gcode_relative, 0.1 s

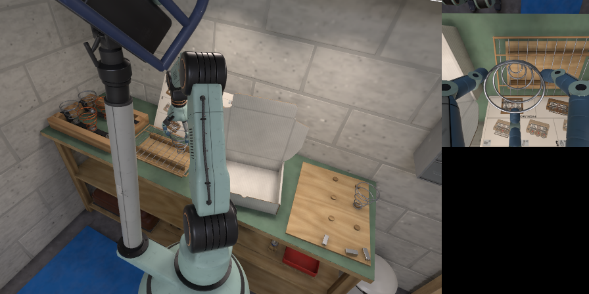R 379 343 995, 1 0 -100, 49 87 0, 87, tips 0 -54 146, 44 25 146, -43 24 146. Base. Camera -353 -139 1715, 69 27 -67, 43 -90 7

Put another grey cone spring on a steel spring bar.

G91 G1 X0.0 Y0.0 Z0.0 A0.0 B0.0 C0.0 S72.3
M100 (base) -0.2 17.7 0.0
